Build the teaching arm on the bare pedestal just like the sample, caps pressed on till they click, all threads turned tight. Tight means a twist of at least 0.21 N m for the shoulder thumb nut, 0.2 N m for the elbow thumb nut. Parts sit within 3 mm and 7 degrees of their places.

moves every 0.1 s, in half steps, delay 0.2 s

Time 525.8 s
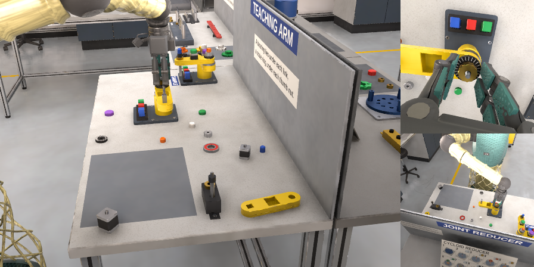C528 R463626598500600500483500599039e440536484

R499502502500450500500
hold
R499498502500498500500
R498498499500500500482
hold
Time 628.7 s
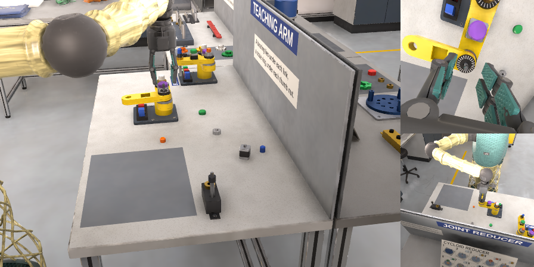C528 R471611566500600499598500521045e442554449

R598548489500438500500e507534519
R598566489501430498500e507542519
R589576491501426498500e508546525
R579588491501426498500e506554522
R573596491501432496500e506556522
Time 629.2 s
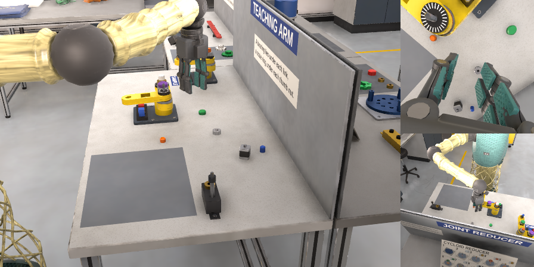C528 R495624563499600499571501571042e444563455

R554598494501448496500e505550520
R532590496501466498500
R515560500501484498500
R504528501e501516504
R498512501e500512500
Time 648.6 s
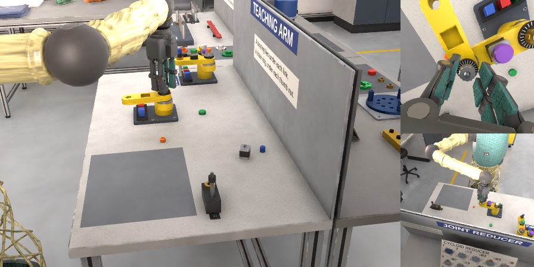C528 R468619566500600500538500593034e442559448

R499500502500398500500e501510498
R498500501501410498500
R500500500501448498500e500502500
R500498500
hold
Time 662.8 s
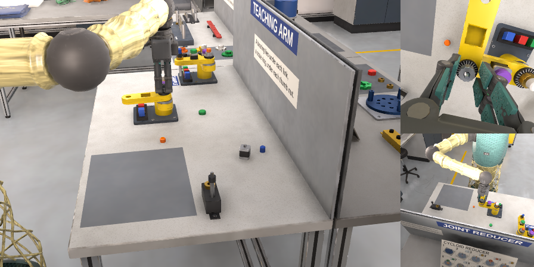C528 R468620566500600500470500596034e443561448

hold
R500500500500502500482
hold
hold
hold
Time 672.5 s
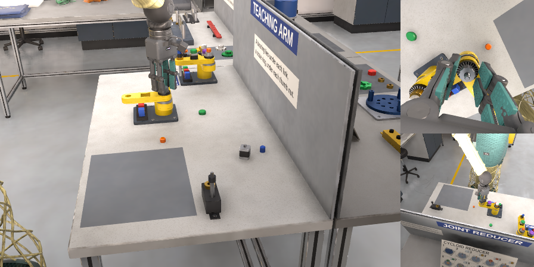C528 R468620566500600500435500424034e419493480

hold
hold
R500500500500500500492
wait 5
R501500498
hold
hold
R500500500500540500500e489486516
R500500500500572500500
R500500500500554500500
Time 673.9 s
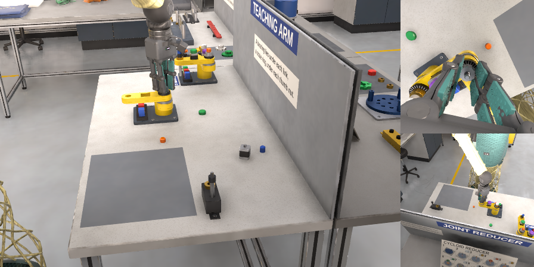C528 R468620566500600500432500426023e419492481

hold
hold
R501500498500504500510
hold
hold
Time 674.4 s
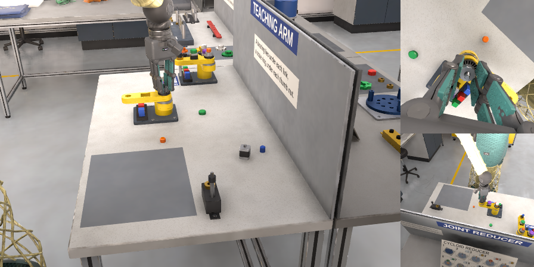C528 R468620566500600500414500450023e416489485

hold
hold
hold
R499486502
R499472498500498500500
R498460485500488500500e491486471
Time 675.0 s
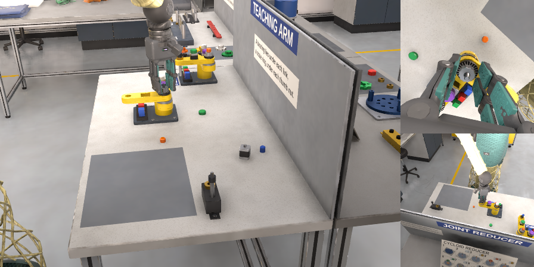C528 R468620565500600500413500451033e416489485

R497458472498472499500e495490451
R498470460498452499500e501500436
R500484454498434499500e509512428
R500500454499426498500e516520428
R498512460499426498500e518528434
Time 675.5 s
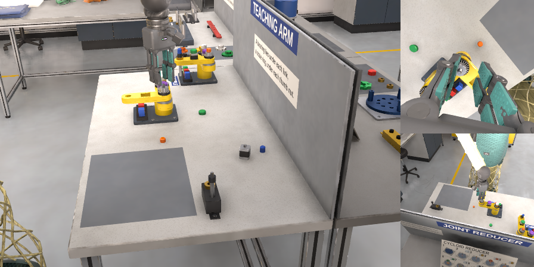C528 R468611559501600499430500429033e415488471

R498522468498426499500e522534444
R499526475499426498500e521538452
R499532481501426498500e522540456
R498534485501426498500e523542461
R499534487499426498500e522544465
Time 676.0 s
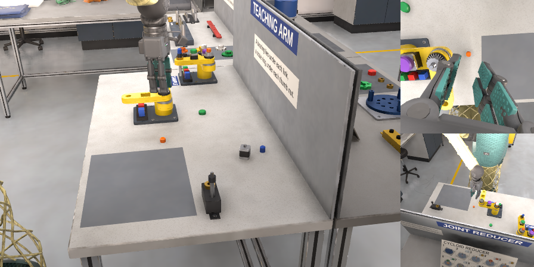C528 R467616549503600500494500400033e421497456

R499534489501426498500e522546466
R500534492501426498500e521546468
R500534494501424498500e520546472
R500538494501426498500e520550472
R499538496502426499500e519550474
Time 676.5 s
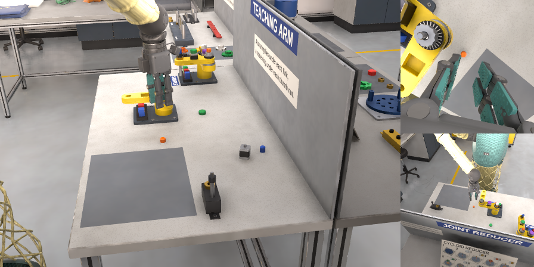C528 R467625546503600503561500421033e427510447

R499540496502426499500e519550476
R499544498502426499500e518550480
R501548498502426499500e519554484
R501550498501428498500e518556486
R498550499501446498500
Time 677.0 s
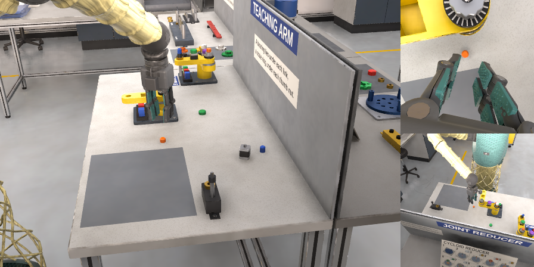C528 R467635545501600506597500474033e431521442

R498546499500470500500
R500532500500486500500
R499516502
hold
hold
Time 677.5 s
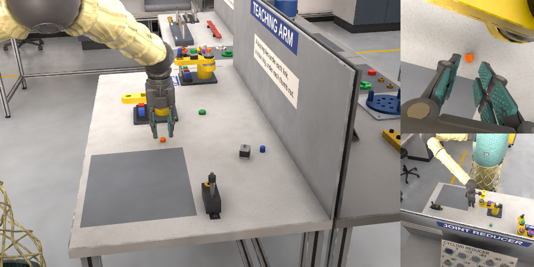C528 R467648545499600507599500516033e435532441

hold
hold
R498516501
R497534503
R499536504e509522506
R500528500e507520504
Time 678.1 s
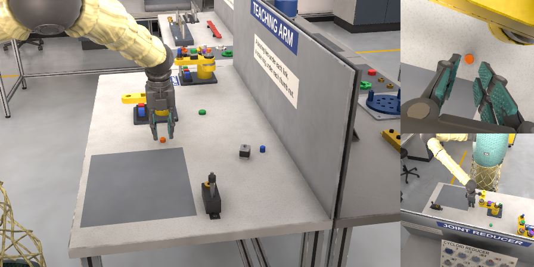C528 R467651545499600507599500516033e436533442

R499516498e504512501
hold
hold
R500502500500500500467
hold
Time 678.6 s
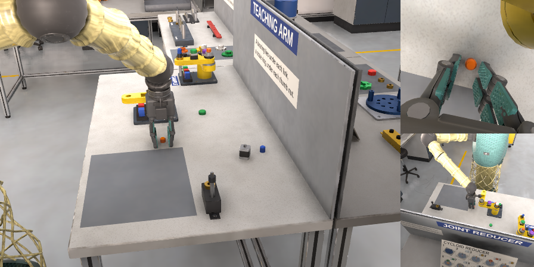C528 R467656545499600507599500516033e437536443

hold
hold
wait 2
R501496502
R499488502
R500466500500502500500
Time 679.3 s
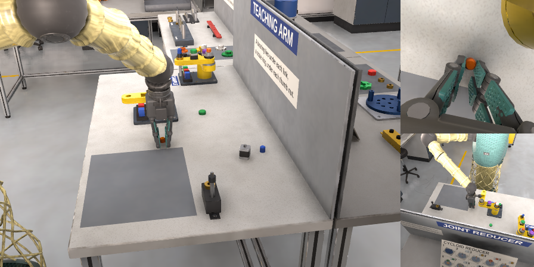C528 R467656545499600506599500516017e437536443

R500436500500506500500e485466486
R499414504500510500500e481458485
R498406506500514500500e478450488
R499406510499516502500e479448494
R500404515499518502500e480450499
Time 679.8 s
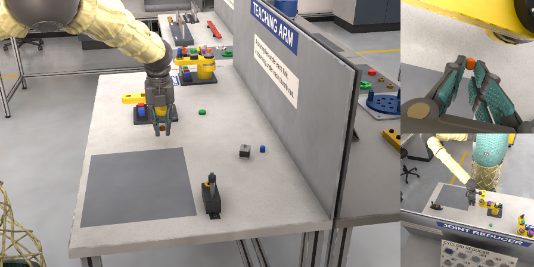C528 R467641546500600507599500510017e433526440

R500406523500518500500e481452507
R499410533500516500500e485456519
R501426544500514500500
R502452554499510502500
R502478552500506500500
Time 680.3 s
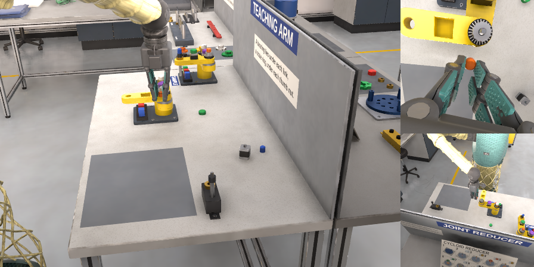C528 R467615552500600507600500494017e428513443

R502504540
R501514521e510512517
hold
R500502500
hold
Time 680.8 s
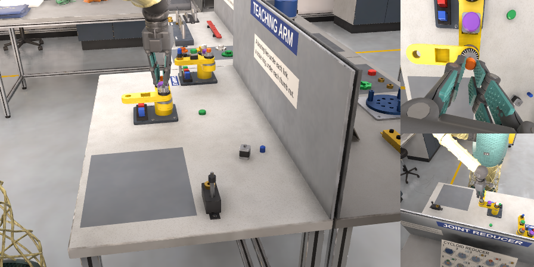C528 R467612562501600507600500490017e429513451

hold
hold
hold
R500504500
R500508500
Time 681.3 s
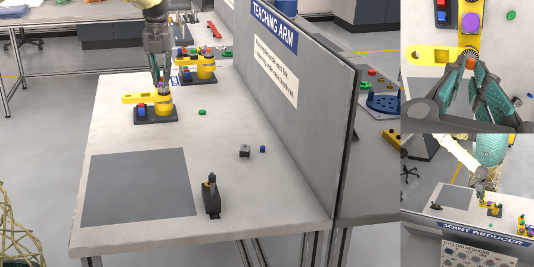C528 R467613562501600507600500490017e430513451

R500510500
R500510500498500501500
R499510502
R499510502500500500500
R498510501
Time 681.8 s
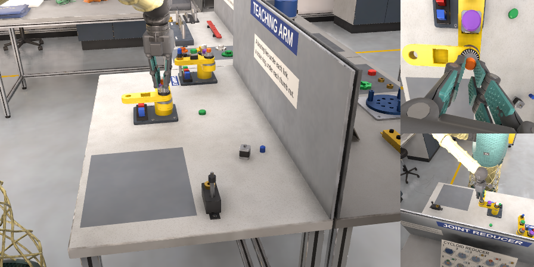C528 R467615562500600506600500490017e430514452

R498510499
hold
hold
R499508502
R499510502
R500514500
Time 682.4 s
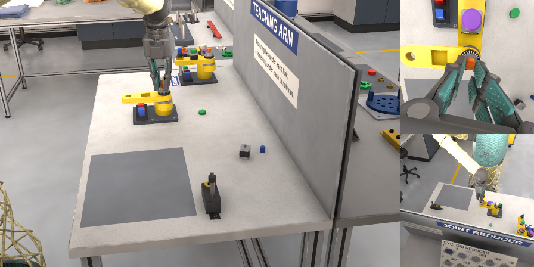C528 R467617562500600507600500490017e431514452

R500518500
R500522500
R500526500
hold
hold
